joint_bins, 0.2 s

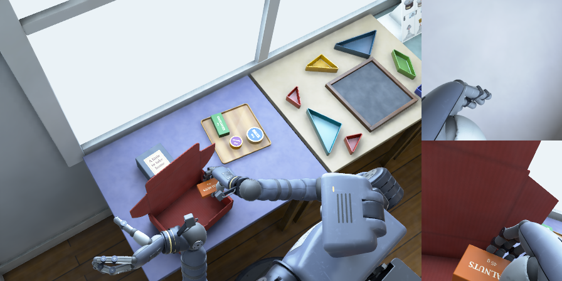R joints 22 10 -52 111 -13 -85 76, 502 17 132, 22 29 -93, 94 -30 13, 48, tips 15 14 124, 21 77 125, 4 77 125, -13 77 121, -28 78 109. L joints 23 18 -1 140 118 82 -72, 438 430 546, 86 48 17, 51 -83 -22, 96, tips 15 12 123, 21 -106 124, 4 -106 125, -13 -107 122, -28 -104 102. Torso joints 736. Base. Camera 63 472 1603, 34 -35 -87, -68 -74 3

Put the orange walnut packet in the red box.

138 112 118 112 131 134 123 90 128 128 128 128 128 128 128 128 128 128 128 128 128 128 128 128 128 128 128 128 128 128 255 128 128 128 128 128 128 128 128 128 128 128 128 128 128 128 128 128 128 128
